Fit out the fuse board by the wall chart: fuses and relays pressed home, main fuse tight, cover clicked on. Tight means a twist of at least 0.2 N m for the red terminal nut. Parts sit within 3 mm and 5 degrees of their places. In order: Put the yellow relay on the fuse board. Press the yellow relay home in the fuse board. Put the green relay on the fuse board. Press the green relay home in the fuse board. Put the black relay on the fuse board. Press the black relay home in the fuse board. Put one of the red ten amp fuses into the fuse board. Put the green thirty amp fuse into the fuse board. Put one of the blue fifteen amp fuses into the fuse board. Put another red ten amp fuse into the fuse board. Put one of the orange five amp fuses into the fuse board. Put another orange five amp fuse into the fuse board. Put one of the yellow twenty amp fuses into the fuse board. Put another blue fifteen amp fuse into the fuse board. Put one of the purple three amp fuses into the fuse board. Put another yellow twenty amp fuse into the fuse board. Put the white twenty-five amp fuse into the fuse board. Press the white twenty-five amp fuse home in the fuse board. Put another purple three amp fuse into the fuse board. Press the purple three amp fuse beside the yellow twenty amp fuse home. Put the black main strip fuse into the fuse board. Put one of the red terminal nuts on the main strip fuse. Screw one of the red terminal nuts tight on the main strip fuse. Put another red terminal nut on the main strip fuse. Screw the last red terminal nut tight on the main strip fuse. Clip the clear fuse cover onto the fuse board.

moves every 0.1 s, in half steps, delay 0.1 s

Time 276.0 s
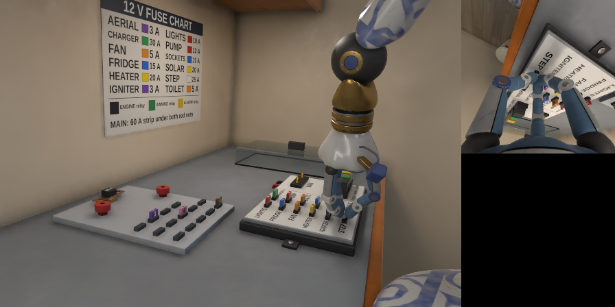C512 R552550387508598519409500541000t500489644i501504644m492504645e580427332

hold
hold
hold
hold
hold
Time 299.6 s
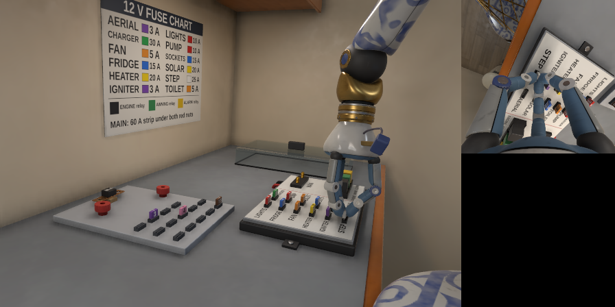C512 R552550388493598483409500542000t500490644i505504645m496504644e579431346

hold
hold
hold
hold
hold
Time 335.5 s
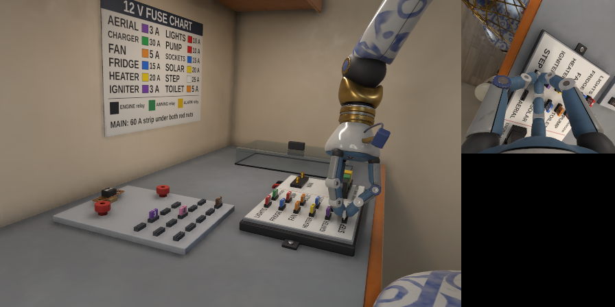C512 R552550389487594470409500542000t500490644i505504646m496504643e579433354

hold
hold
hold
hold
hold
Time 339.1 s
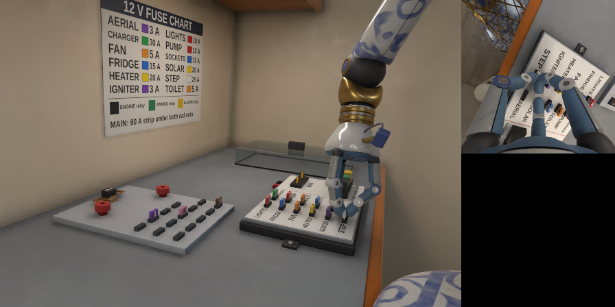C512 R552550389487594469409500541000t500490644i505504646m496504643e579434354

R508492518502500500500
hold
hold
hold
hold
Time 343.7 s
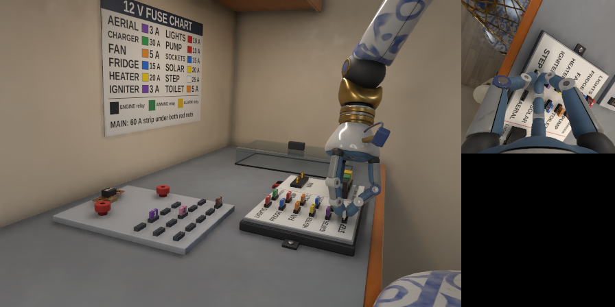C512 R552550390486594468409500541000t500489644i505504646m496504643e579434355

hold
hold
hold
hold
hold
hold
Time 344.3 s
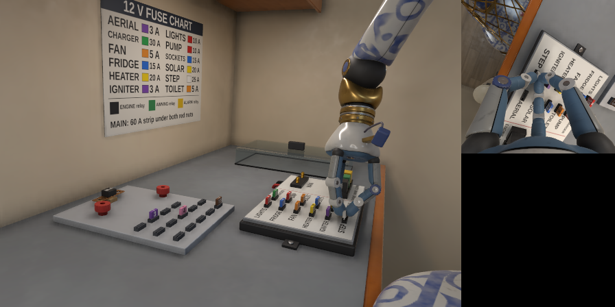C512 R552550390486594468409500541000t500489644i505504646m496504643e579434355

hold
hold
hold
hold
hold
R506492518500500500500
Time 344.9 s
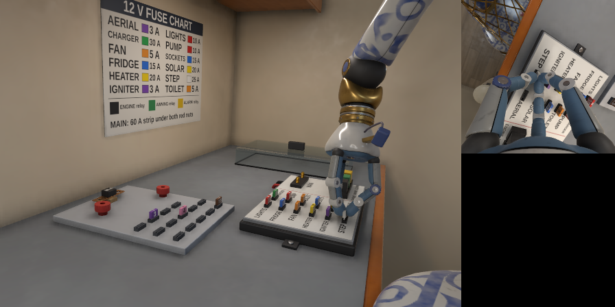C512 R552550390486594468409500541000t500489644i505504646m496504643e579434355

hold
Rt500532475
hold
hold
hold
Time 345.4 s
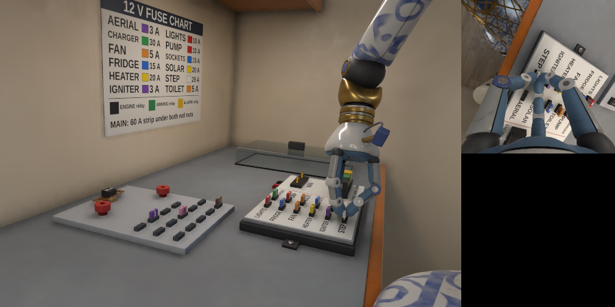C512 R552550390486593467409501541000t500489644i505504646m496504643e579434356

hold
hold
hold
hold
hold
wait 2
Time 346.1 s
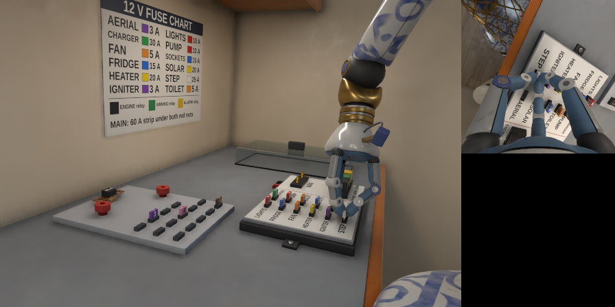C512 R552550390486593467409501541000t500489644i505504646m496504643e579434356

hold
hold
hold
hold
hold
hold
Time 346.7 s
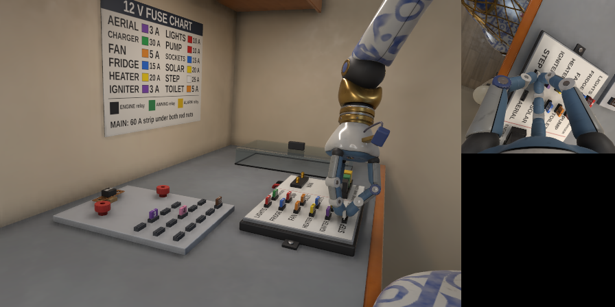C512 R552550390486593467409501541000t500489644i505504646m496504643e579434356

hold
R508492518502500502500
hold
hold
hold
hold
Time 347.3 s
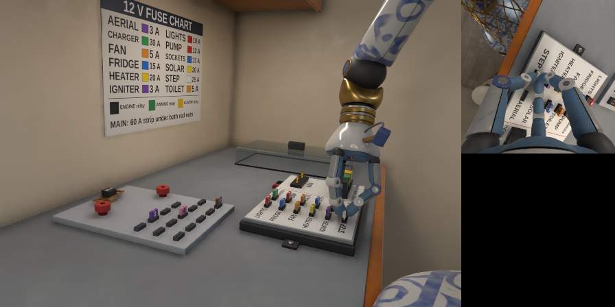C512 R552550390485593467409500541000t500489644i505504646m496504643e579434356

hold
hold
hold
hold
hold
hold
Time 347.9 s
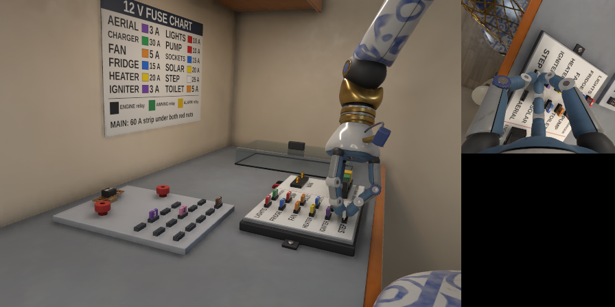C512 R552550390485593467409500541000t500489644i505504646m496504643e579434356

hold
hold
R506492518500500500500
hold
hold
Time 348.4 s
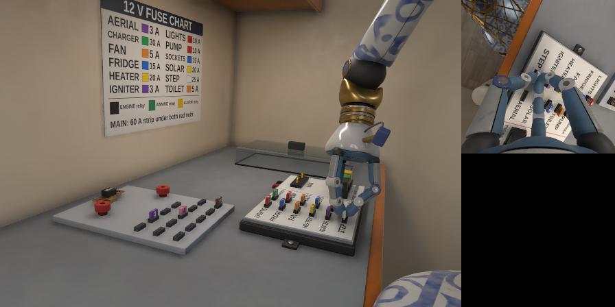C512 R552550390485593466409500541000t500489644i505504646m496504643e579434356

hold
R506492511
R503492505
R500492498
R497492493
R499492494
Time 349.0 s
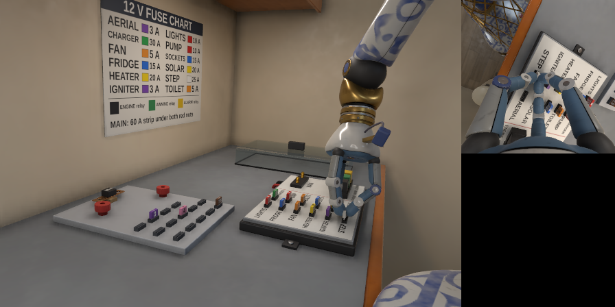C512 R552550389485593467409500542000t500489644i504504646m496504643e579434355

hold
hold
R499492494502500498500t500518489i477486480m521487482
R498492491505500497500t500499500i499500500m501500500
R498492489507500495500i501500500m500501500
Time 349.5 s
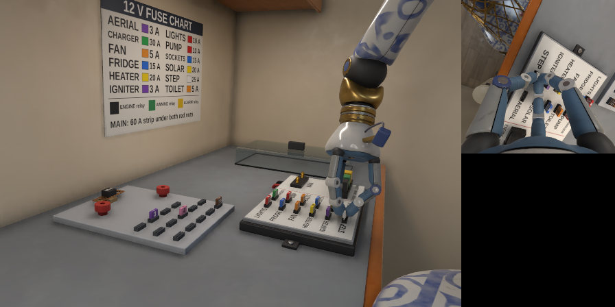C512 R552550389485594469409500541000t500489644i504505646m494504644e579433354

R498494489509500496500t500499500i501500500m500500499
R498498491509500496500
R499500494509500496500
R499500496509500496500m503498499
R499500496507500495500
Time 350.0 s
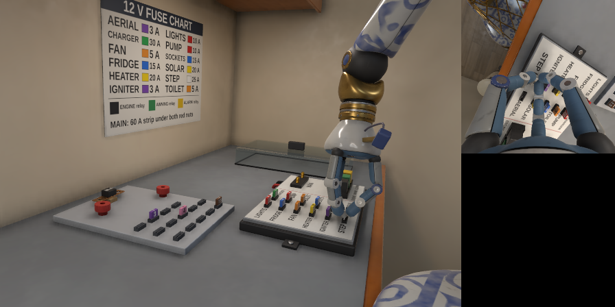C512 R552549387489597477409500541005t500487645i506506647m492506645e579431349

R499500496505500497500m504497498
R500500498
hold
Rm504496497
hold
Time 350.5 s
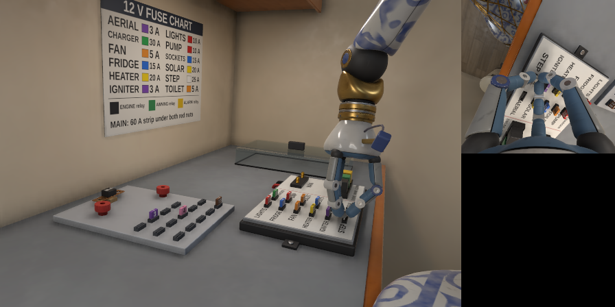C512 R552550387491597480409500541004t500487645i506505647m493506645e579431346

hold
Rt500496502i499498500m497500502
Rt500510495i483488488m513490491
Rt500524484i468480469m528482474
Rt500533475i461477452m537477457
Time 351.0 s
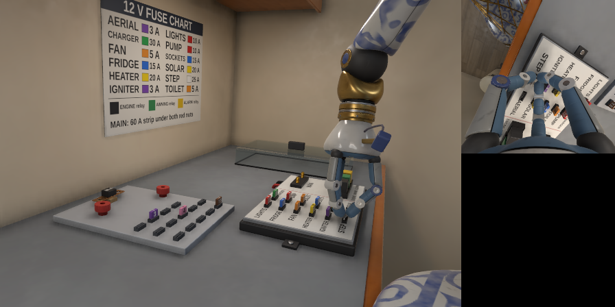C512 R552550387491597479409500541001t500489644i505502646m493505644e579431347

Rt500530476m535478459
Ri463486460m526479467
Rt500529477m523479469
Rt500493504i503510505m486499509
Rm489498509
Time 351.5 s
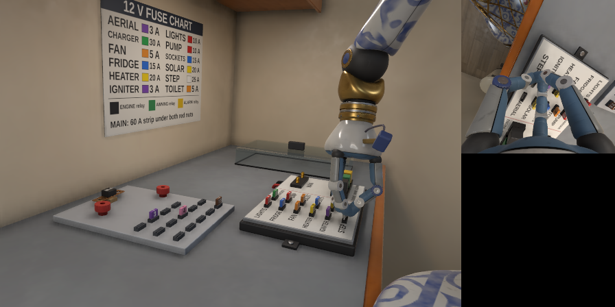C512 R552549386491597479409500541001t500490643i505494642m507505638e579431346

Rt500493503m490497507
Rt500510495i485499492m506489493
Rt500526484i469484473m524480474
Rt500535473i459479452m536475452
Rt500531475i461481454m531476458
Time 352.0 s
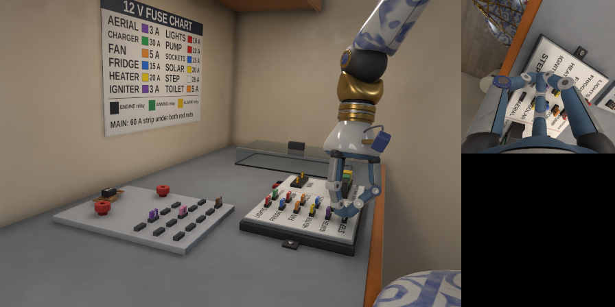C512 R552550386491597479409500541000t500491644i505494643m505504641e579431347

Rt500530475i460488458m525479464
R500500500t500530476m523480468
hold
hold
Rt500528477
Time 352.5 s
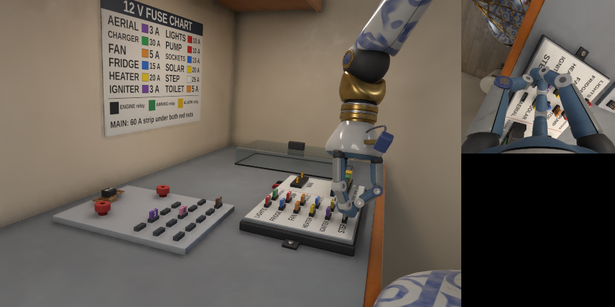C512 R553550386491597479409501541008t500497640i507483639m514500635e579431346

Rt500518486i464502470m513481478
Rt500483510i502523511m477500515
Rt500485508i500521508m479499513
Ri496520504
Ri491515500
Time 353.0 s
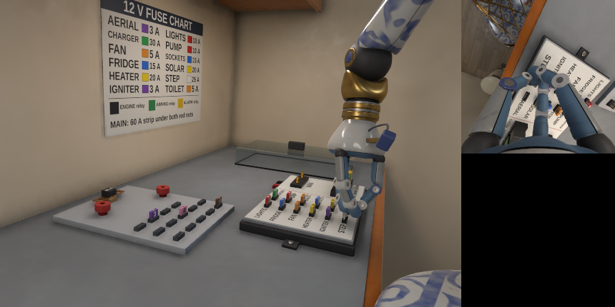C512 R553549386491597480409500542006t500495641i511488645m511503640e579430346

Rt500496503i486509496m494496502
Rt500496503
R497504503t500495503
R499506506t500497502i485506496m496495501
R501504506m497494500
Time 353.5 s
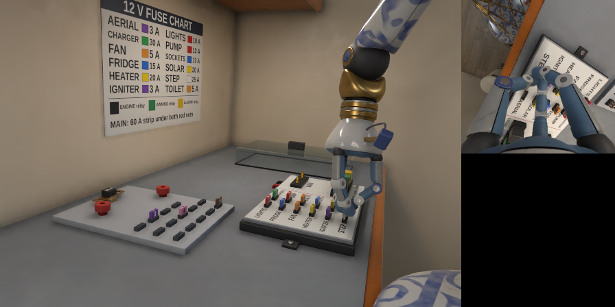C512 R552549387491597479409500541003t500495641i511490645m507504642e579430346

R500504508t500498502i483505495m498494500
R500504508t500499502i482505494m499493499
R500502508t500500501i481504493m500492498
R502502509t500501501i479503492m503490497
R502502509t500502500i477503491m504489496
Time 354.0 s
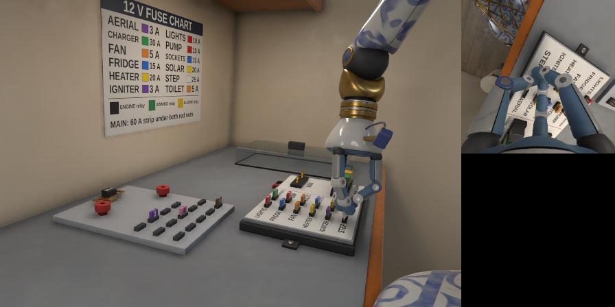C512 R553549388491597479409500541003t500496641i511490645m509505641e579431347

R501502506t500503499i476502490m504489495
Rt500504498i475502489m504488494
Rt500505498i474501488m505487493
Rt500506497i473501487m506487492
Ri476497487m508491492
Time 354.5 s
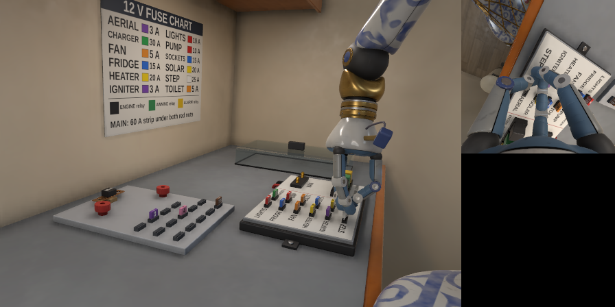C512 R553549389491597479409500541004t500496642i510490646m510504641e579431347

R497500503t500501500i482501491m500496497
Rt500493503i495508498m487504503
R495498503t500488504i505514501m478509505
R495496503t500488504i506514501
R496496501m485505504
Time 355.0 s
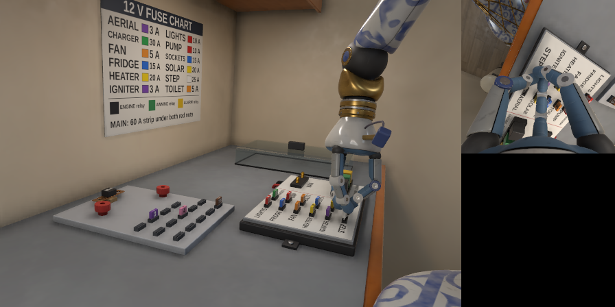C512 R553548389491597479409500541007t500490644i514494645m498509644e579431347

R498496500i501511501m491498502
R498496500i499507501
R498496502
R496496501
R496496501
